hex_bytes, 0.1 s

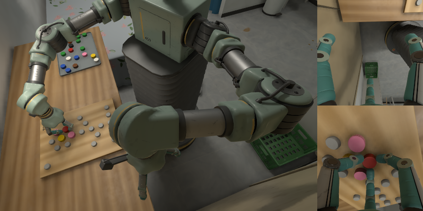R -484 755 351, 0 100 0, 64 0 77, 30, tips 0 -23 144, 19 12 145, -20 13 145. L -43 497 119, 0 100 0, -75 0 66, 142, tips 0 82 147, 71 -41 147, -71 -41 147. Base. Camera 1574, -3 85 53, 100 4 0

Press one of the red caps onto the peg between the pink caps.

8C08757837FF8037F1C658007F38078168088077EC80F8077FC7FC7FF800800800000800800800800800800800800800800800800
